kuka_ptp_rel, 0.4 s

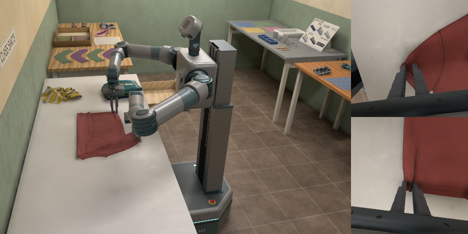R joints 86 43 -97 122 82 -83 -11, 503 -187 795, 0 0 -100, 100 1 0, 15. L joints 86 42 -99 137 79 -84 7, 406 165 794, 0 0 -100, 100 0 0, 17. Torso joints 608. Base. Camera 599 1710 1805, -23 -84 -49, -97 24 4

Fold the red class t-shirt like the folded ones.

R: PTP_REL {A1 -0.04, A2 -0.09, A3 0.03, A4 -0.53, A5 0.07, A6 0.02, A7 -0.49}
R: GRIP(9.5)
L: PTP_REL {A1 0.06, A2 0.13, A3 0.13, A4 -0.40, A5 0.01, A6 0.13, A7 -0.33}
L: GRIP(11.2)
